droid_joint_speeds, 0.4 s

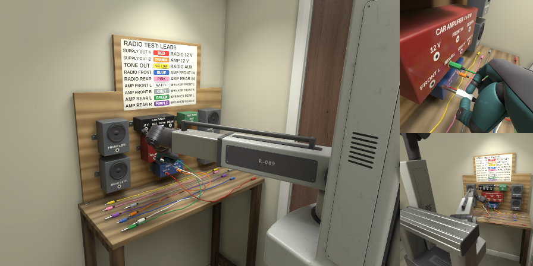R joints -26 89 168 -44 -74 118, 767 205 1003, 48 11 -87, 25 -97 1, 0, tips 18 37 105, 19 57 102, 7 32 69, -8 28 64, -17 31 56. Torso joints 679. Base. Camera -273 644 1419, 83 -50 -24, -51 -86 2

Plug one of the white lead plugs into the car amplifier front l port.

[-0.01, -0.02, 0.010, -0.01, 0.01, 0.00, 1.00, -0.003, -0.024, 0.025, -0.005, 0.018, 0.023, 0.000, -0.003, -0.002, 0.001, 0.000, -0.005, -0.001, 0.000, -0.006, 0.000, 0.000, 0.000, 0.000]
